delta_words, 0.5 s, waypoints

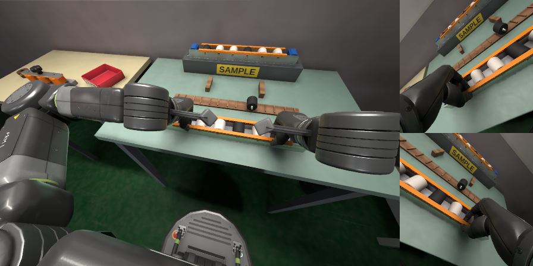R 203 343 211, 1 100 7, 23 -7 97, 0, tips 16 38 124, 16 58 125, 6 45 63, -10 43 56, -22 41 51. L -54 342 274, 2 100 7, -23 7 -97, 0, tips 15 -35 124, 16 -55 126, 7 -45 63, -10 -43 56, -22 -42 51. Base. Camera 388, -4 82 57, 100 4 0

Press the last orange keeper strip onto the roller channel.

R left 1 up 4 tipaway 0 open 4t500497500i500503501m500500500r500500500l501499501 L right 1 up 3 tipaway 0 open 5t500503500i500496500m500500500r500500500l501501501 B500500500
